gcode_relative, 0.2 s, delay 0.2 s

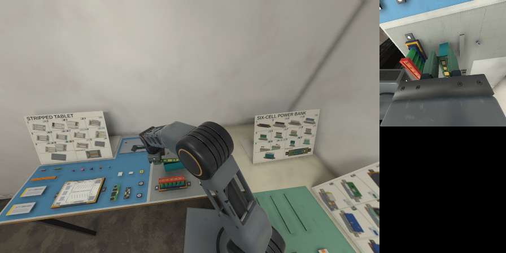R 376 372 933, 0 0 -100, 98 19 0, 22. Base. Camera 22 173 1530, 72 6 -69, 8 -100 0

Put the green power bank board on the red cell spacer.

G91 G1 X-34.2 Y-11.2 Z-2.5 A0.0 B0.0 C0.0 S20.6
